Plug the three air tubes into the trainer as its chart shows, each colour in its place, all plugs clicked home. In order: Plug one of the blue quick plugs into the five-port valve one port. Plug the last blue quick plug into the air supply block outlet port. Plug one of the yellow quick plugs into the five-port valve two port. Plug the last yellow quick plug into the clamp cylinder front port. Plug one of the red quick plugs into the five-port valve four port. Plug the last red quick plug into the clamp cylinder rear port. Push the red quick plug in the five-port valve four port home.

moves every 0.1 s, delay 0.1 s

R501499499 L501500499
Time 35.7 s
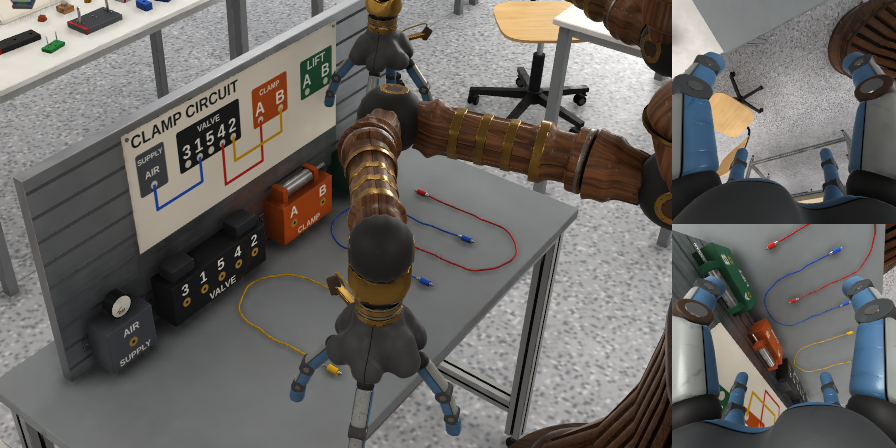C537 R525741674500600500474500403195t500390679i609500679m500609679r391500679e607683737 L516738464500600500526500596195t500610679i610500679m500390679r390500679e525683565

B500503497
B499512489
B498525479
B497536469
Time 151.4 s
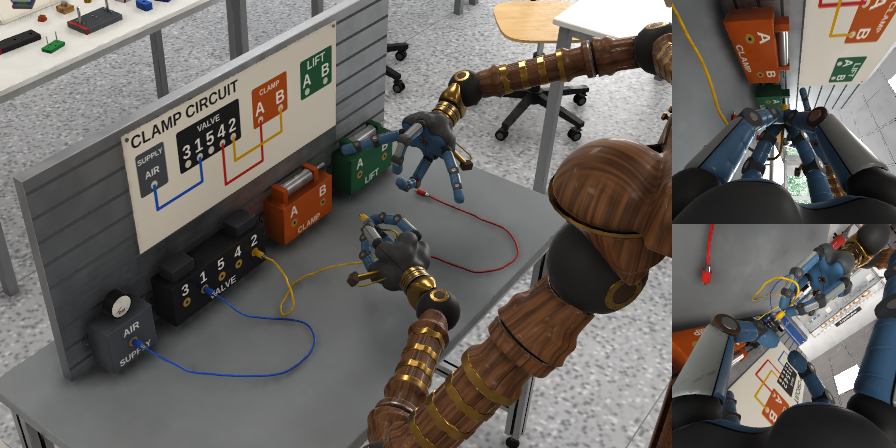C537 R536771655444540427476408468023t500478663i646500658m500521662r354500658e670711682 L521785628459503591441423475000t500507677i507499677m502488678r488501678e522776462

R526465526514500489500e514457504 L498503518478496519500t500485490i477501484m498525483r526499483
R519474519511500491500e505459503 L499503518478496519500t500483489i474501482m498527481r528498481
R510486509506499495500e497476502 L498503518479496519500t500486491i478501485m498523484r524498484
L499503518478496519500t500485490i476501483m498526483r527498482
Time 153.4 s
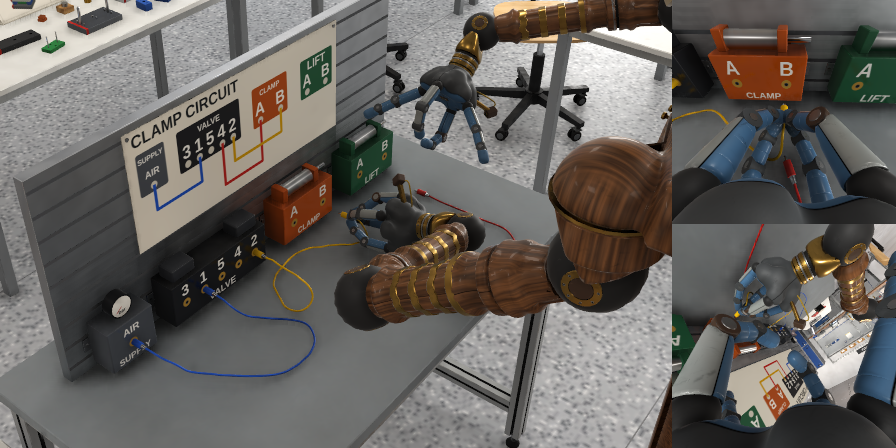C537 R547758666452561437464420452023t500478663i646500657m500521662r354500658e679689683 L513803659422528556525432569000t500507677i507499677m502488678r488502678e516752534

Lm498520487
hold
Lm498519488r520498487
hold
hold
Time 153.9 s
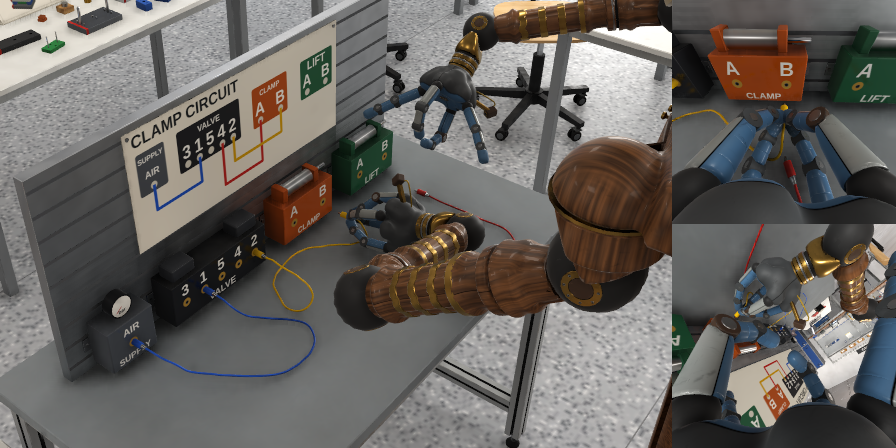C537 R547758666452560437464420452023t500478663i646500657m500521662r354500658e679689683 L513803659422529555525432569000t500507677i507499677m502488678r488502678e516752534

hold
hold
Lt500488492i481501487m498521486r522498486
Lt500489493i482501488m498519488r520498487
Lt500488492i481501487m498521486r522498486
Lt500489493i482501488m498519488r520498487
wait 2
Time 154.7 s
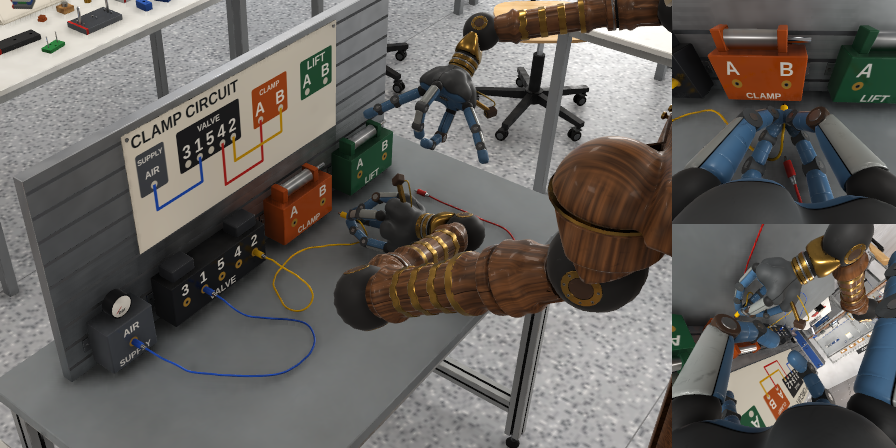C537 R547758666452560437464420452023t500478663i646500657m500521662r354500658e679689683 L513803659422529556525432569000t500507677i507499677m502488678r488502678e516752534

hold
Lt500488492i481501487m498521486r522498486
hold
Lt500486491i478501485m498523484r524498484
Lt500489493i482501488m498519488r520498487
hold
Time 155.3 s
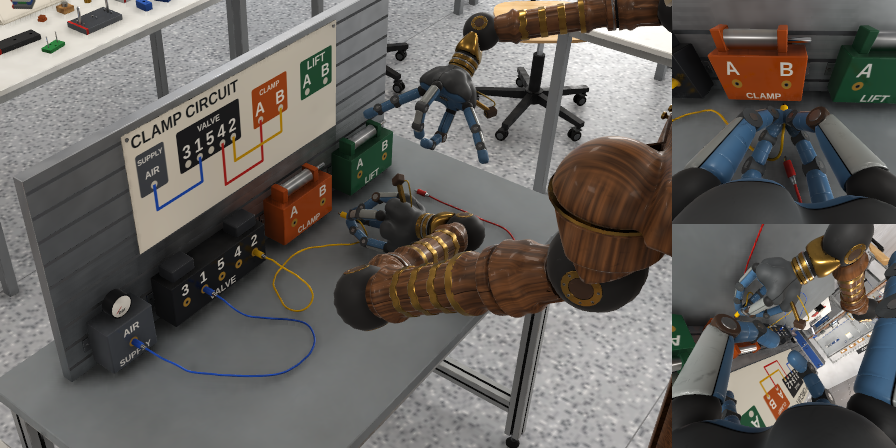C537 R547758666452560437464420452023t500478663i646500657m500521662r354500658e679689683 L513803659422529556525432569000t500507677i507499677m502488678r489503678e516752534

Lt500488492i481501487m498521487r522497486
Lt500489493i482501488m498519488r520497487
hold
hold
Lt500488492i481501487m498521486r522498486
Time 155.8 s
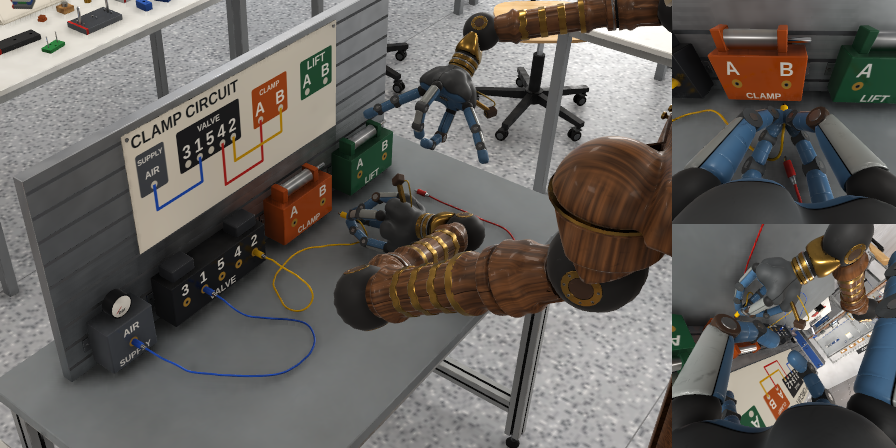C537 R547758666452560437464420452023t500478663i646500657m500521662r354500658e679689683 L513803659422529556525432569000t500507677i507499677m502488678r488502678e516752534

Lt500489493i482501488m498519487r520498487
Lm498519488
hold
Lt500488492i481501487m498521487r522497486
Lt500489493i482501488m498519488r520497487
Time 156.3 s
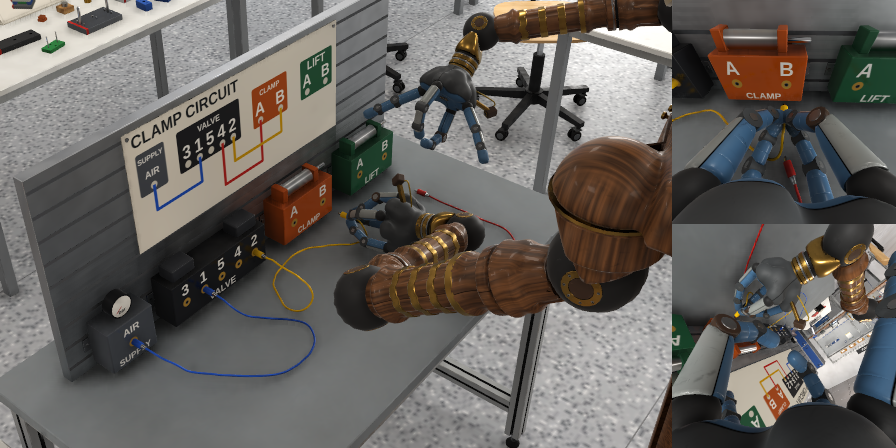C537 R547758666452560437464420452023t500478663i646500657m500521662r354500658e679689683 L513803659422529556525432569000t500507677i507499677m502488678r488503678e516752534

hold
Lt500488492i481501487m498521486r522497486
Lt500489493i482501488m498519488r520498487
Lt500488492i481501487m498521486r522498486
Lt500489493i482501488m498519488r520497487
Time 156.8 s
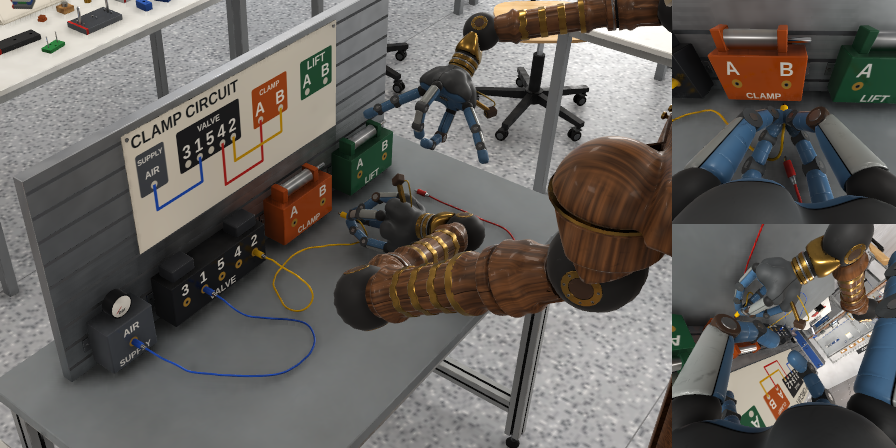C537 R547758666452560437464420452023t500478663i646500657m500521662r354500658e679689683 L513803659422529556525432569000t500507677i507499677m502488678r488503678e516752534

hold
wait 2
Lt500487492i480501486m498522486r523497485
Lt500488492i481501487m498521486r522497486
hold
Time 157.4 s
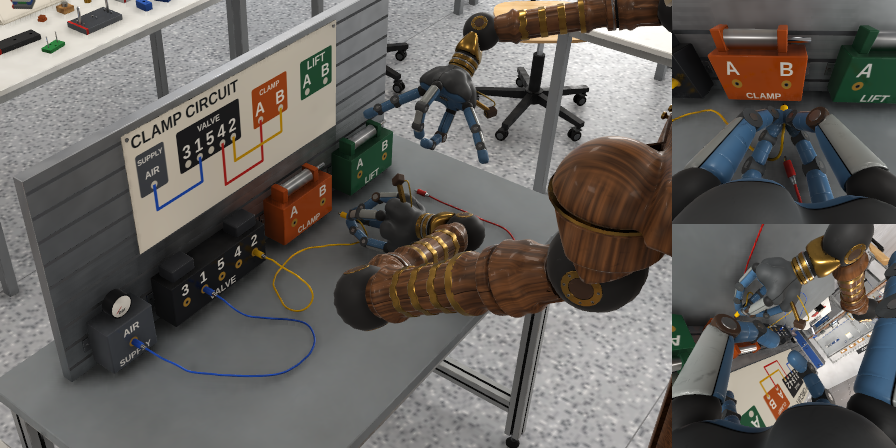C537 R547758666452560437464420452023t500478663i646500657m500521662r354500658e679689683 L513803659422529556525432569000t500507677i507499677m502488678r488503678e516752534

Lt500489493i482501488m498519488r520497487
Lt500488492i481501487m498521486r522497486
Lt500489493i482501488m498519487r520497487
hold
Lt500487492i480501486m498522486r523497485
Lt500489493i482501488m498519488r520497487
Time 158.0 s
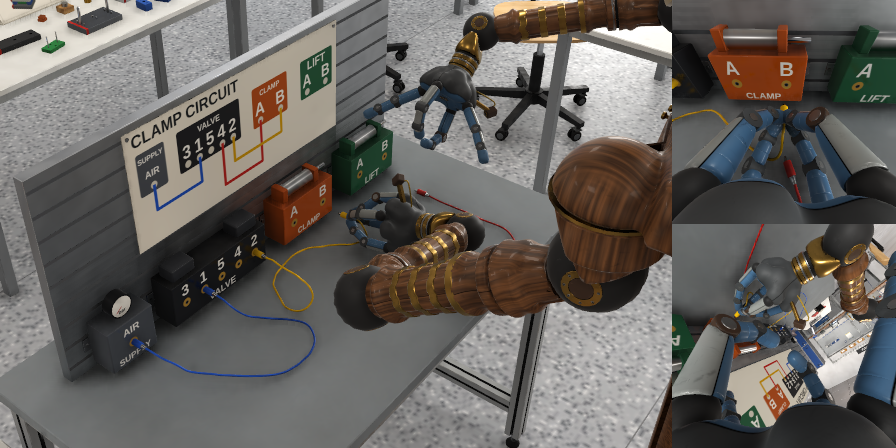C537 R547758666452560437464420452023t500478663i646500657m500521662r354500658e679689683 L513803659422529556525432569000t500507677i507499677m502488678r488503678e516752534

L497499501502500502500
L491499507504500505500
L486499511505499507500
L486499512506500507500t500488492i481501487m498521487r522497486
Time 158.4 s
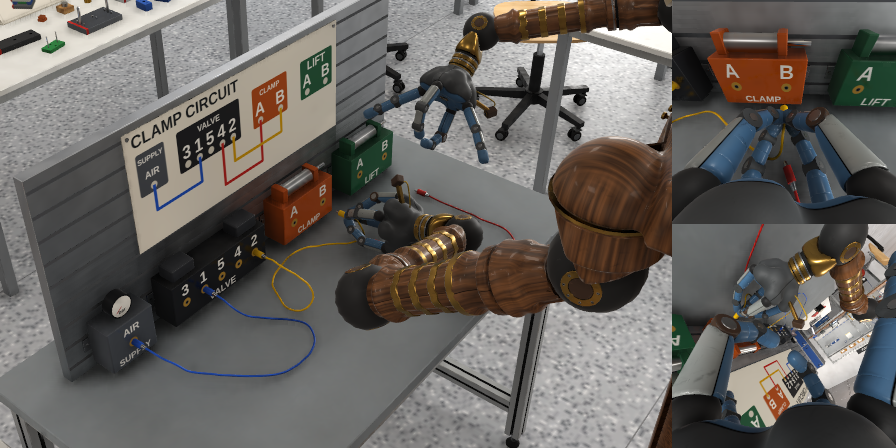C537 R547758666452561437464420452023t500478663i646500657m500521662r354500658e679689683 L511803660421524556527431568000t500507677i507499677m502488678r488503678e517752535

L489499509504500505500t500486491i478501485m498523485r524497484
L492498505t500485489i476501482m498526482r527497481
L494498503t500486491i478501485m498524484r525497484
L494499503t500490494i483502489m498519488r520497488
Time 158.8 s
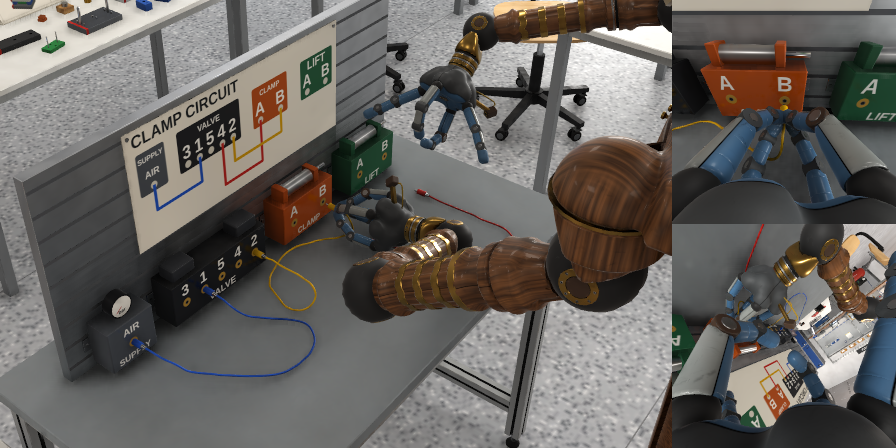C537 R547758666452561437464420452023t500478663i646500657m500521662r354500658e679689683 L506803665419515556532430564000t500507677i507498677m502488678r489503678e519751539

L494499503t500490494
L495499503r520497487
L494499503t500488492i481501487m498521486r521497486
L493498503t500486491i478501485m498524484r524497484
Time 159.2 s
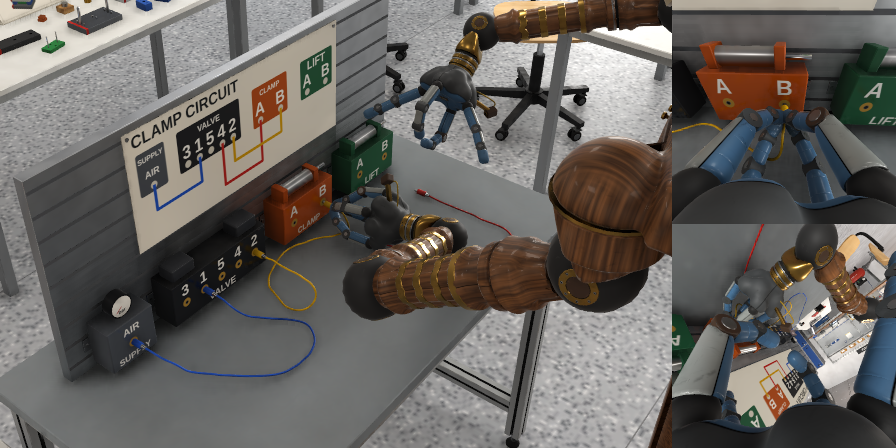C537 R547758666452561437464420452023t500478663i646500657m500521662r354500658e679689683 L504803667419515557531430564000t500507677i507499677m502488678r489503678e520751540

L491498504t500485490i476502483m498526482r527497482
L489498505t500484489i475502482m498528481r528497481
L489498505501500501500
L489498505
